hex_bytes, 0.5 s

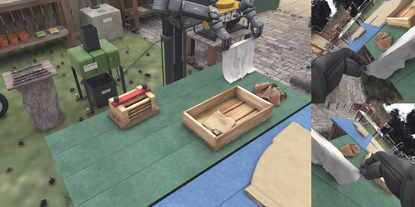R 364 647 1352, 5 100 -7, 58 -9 -81, 0, tips 13 43 101, 18 47 106, 3 42 104, -11 39 102, -23 40 92. L 570 645 1487, 5 100 -8, -53 9 84, 0, tips 13 -41 101, 19 -49 105, 3 -44 104, -11 -41 102, -23 -43 92. Base. Camera 858, -4 60 80, 100 6 0

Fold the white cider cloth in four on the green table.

81452297D8537F47FFFFF800800800800800800800800800800800800800800800817AEB9857AC813802FFF800800800800800800800800800800800800800800800800800800
